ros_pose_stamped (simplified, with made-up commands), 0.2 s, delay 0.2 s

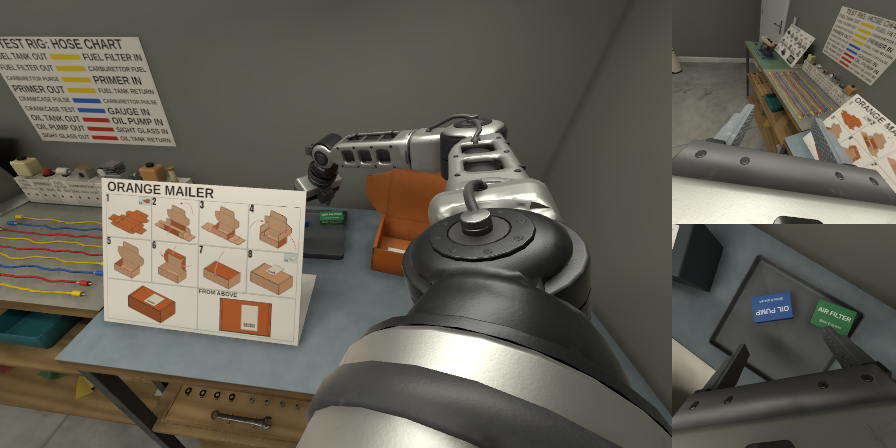R 448 -613 966, 40 -18 -90, -40 -92 0, 104. L 502 33 1212, 93 -16 -34, -17 -99 1, 80. Base. Head -62 36. Camera 81 -77 1370, 38 -72 -58, -88 -47 0
right_pose: {position: {x: 0.4478, y: -0.6131, z: 0.9660}, orientation: {x: 0.954, y: -0.198, z: 0.221, w: 0.047}}
right_gripper: {position: 0.1038}
left_pose: {position: {x: 0.5025, y: 0.0328, z: 1.2117}, orientation: {x: 0.817, y: -0.065, z: 0.571, w: 0.053}}
left_gripper: {position: 0.0796}
base: {forward: 0.0000, left: 0.0000, turn_left: 0.000}
head: {pan: -1.079, tilt: 0.621}

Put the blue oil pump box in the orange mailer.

right_pose: {position: {x: 0.5234, y: -0.6279, z: 0.9412}, orientation: {x: 0.944, y: -0.232, z: 0.228, w: 0.057}}
left_pose: {position: {x: 0.5026, y: 0.0328, z: 1.2117}, orientation: {x: 0.816, y: -0.066, z: 0.571, w: 0.053}}
base: {forward: -0.0001, left: 0.0000, turn_left: 0.000}
head: {pan: -1.078, tilt: 0.621}
